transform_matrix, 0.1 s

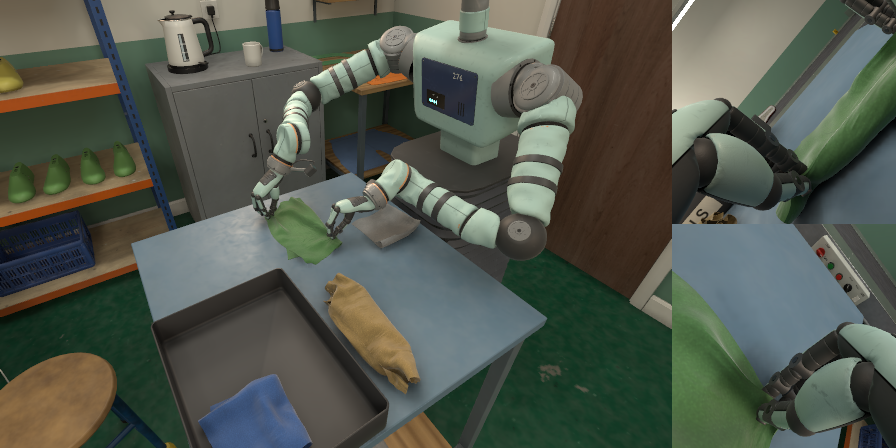R 597 -93 14, 0 0 -100, 100 7 0, 0, tips 12 31 105, 19 43 106, 3 40 106. L 507 79 26, 50 -1 -87, -86 7 -50, 0, tips 14 -33 105, 18 -43 106, 5 -41 104. Base. Camera 858 672 576, -41 -68 -60, -85 52 -1
right matrix: -0.073 0.997 0.004 0.597 0.997 0.073 -0.003 -0.093 -0.003 0.004 -1.000 0.014; gripper: 0.000; thumb: 0.012 0.031 0.105; index: 0.019 0.043 0.106; middle: 0.003 0.040 0.106
left matrix: -0.066 -0.863 0.500 0.507 -0.997 0.071 -0.008 0.079 -0.028 -0.499 -0.866 0.026; gripper: 0.000; thumb: 0.014 -0.033 0.105; index: 0.018 -0.043 0.106; middle: 0.005 -0.041 0.104
base: 0.000 0.000 0.000

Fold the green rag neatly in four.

right matrix: -0.072 0.997 0.001 0.595 0.997 0.072 -0.003 -0.093 -0.003 0.001 -1.000 0.010; thumb: 0.014 0.049 0.098; index: 0.017 0.030 0.101; middle: 0.004 0.034 0.102
left matrix: -0.066 -0.864 0.500 0.507 -0.997 0.071 -0.008 0.079 -0.029 -0.499 -0.866 0.026; thumb: 0.016 -0.061 0.091; index: 0.015 -0.024 0.096; middle: 0.004 -0.035 0.101
